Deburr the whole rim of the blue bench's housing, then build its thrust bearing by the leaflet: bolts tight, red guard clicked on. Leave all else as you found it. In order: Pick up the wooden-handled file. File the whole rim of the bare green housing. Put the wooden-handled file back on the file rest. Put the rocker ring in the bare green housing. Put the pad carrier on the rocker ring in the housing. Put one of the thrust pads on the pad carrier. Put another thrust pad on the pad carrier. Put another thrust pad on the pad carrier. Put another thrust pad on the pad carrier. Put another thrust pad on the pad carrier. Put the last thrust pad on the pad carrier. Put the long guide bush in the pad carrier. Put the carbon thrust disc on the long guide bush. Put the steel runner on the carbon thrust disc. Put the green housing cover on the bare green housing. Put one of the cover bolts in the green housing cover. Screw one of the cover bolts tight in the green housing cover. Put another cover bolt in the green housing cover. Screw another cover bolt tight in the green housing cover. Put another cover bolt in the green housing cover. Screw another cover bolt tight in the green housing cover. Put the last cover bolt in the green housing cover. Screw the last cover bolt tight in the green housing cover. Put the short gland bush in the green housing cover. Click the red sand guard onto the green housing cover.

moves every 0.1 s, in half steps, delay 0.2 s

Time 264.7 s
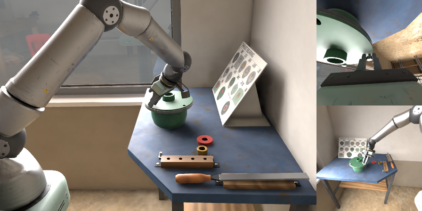C524 R488604496452581533442500418018e466507419

hold
hold
hold
R500500500499496496500
R498500500494482477500
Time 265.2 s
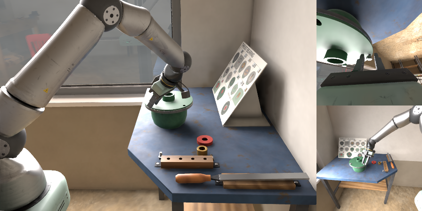C524 R488604496452581533442500418029e466507419

R498500500489468455500
R498496500485460446500
R500496500481458447500
R498500500478456450500
R500500502477458454500
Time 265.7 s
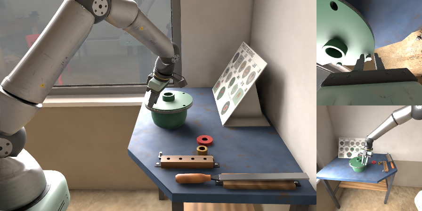C524 R488604496476596516466507406029e453501426

R500498502483474471500
hold
hold
hold
hold
